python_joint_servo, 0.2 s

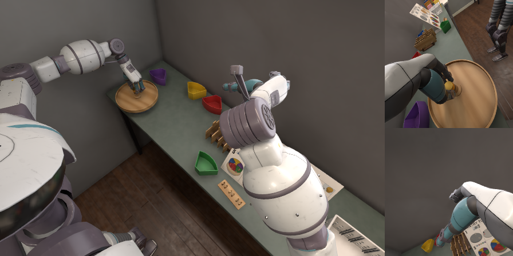R joints 73 38 -35 133 43 -93 113, 611 -45 586, 41 74 -54, 88 -48 1, 119, tips 21 -14 152, 30 130 154, 6 130 154. L joints 43 76 -43 78 111 -76 -88, 547 628 119, 0 11 -99, -19 98 11, 23, tips 23 -34 153, 34 -78 155, 9 -77 154. Torso joints 561. Base. Camera 173 -271 1024, 39 42 -82, 73 -68 -1
right.servo_j([1.268, 0.658, -0.605, 2.323, 0.748, -1.624, 1.971])
right.gripper.move(0.119)
right.move_thumb(0.021, -0.014, 0.152)
right.move_index(0.030, 0.130, 0.154)
right.move_middle(0.006, 0.130, 0.154)
left.servo_j([0.758, 1.322, -0.749, 1.363, 1.940, -1.333, -1.529])
left.gripper.move(0.023)
left.move_thumb(0.023, -0.034, 0.153)
left.move_index(0.034, -0.078, 0.155)
left.move_middle(0.009, -0.077, 0.154)
torso.move(0.561)
base.move(0.000, 0.000, 0.000)

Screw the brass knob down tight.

right.servo_j([1.268, 0.658, -0.604, 2.324, 0.749, -1.625, 1.971])
right.move_middle(0.006, 0.130, 0.155)
left.servo_j([0.770, 1.312, -0.752, 1.355, 1.926, -1.362, -1.541])
left.gripper.move(0.008)
left.move_thumb(0.017, -0.054, 0.147)
left.move_index(0.032, -0.065, 0.151)
left.move_middle(0.009, -0.071, 0.151)
